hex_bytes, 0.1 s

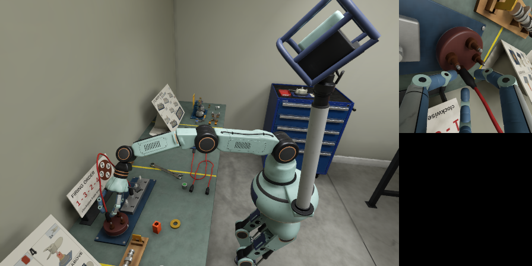R -364 765 646, -24 79 -56, -31 -61 -73, 36, tips 0 -25 145, 23 13 146, -23 12 146. Base. Camera 857, 1 50 87, 100 -2 0

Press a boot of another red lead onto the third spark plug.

8087F074680D7FE7FFBD5800800800800800800800800800800800800
